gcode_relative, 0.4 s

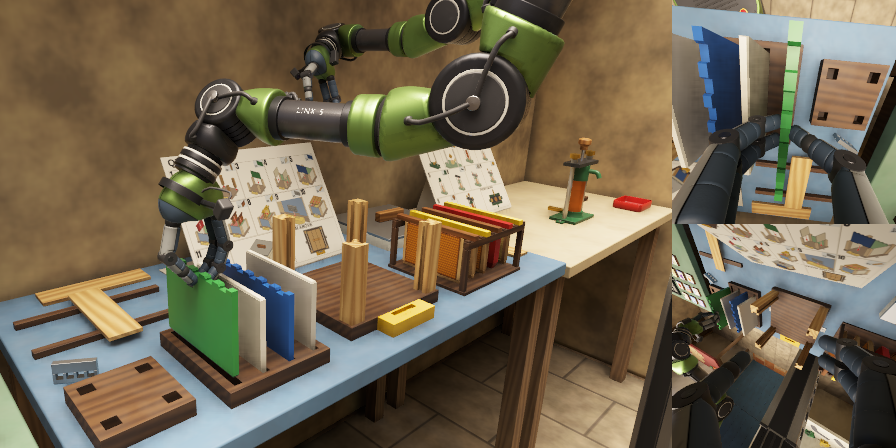R 657 -237 369, -27 50 -82, -14 -86 -48, 75, tips 0 -46 146, 12 46 147, -12 46 147. L 582 287 161, -2 -5 -100, 37 93 -5, 5, tips 0 12 145, 12 -9 146, -12 -9 147. Base. Camera 114 828 455, 40 -87 -29, -90 -43 3

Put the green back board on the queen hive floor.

T1 G91 G1 X0.0 Y0.0 Z0.0 A0.0 B0.0 C0.0 S75.2
T2 G91 G1 X0.5 Y0.5 Z0.3 A0.0 B0.0 C0.0 S0.0
